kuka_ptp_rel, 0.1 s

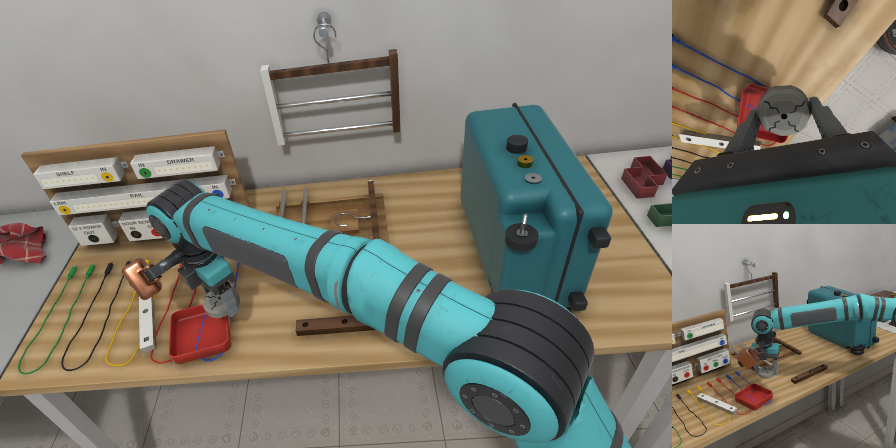R joints -31 30 67 0 84 -81, 821 451 889, -1 -1 -100, -93 -37 1, 69. Camera 160 393 1570, 72 -22 -66, -39 -91 -12

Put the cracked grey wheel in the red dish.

PTP_REL {A1 -0.53, A2 1.67, A3 -2.01, A4 0.01, A5 0.32, A6 0.53}
GRIP(59.1)
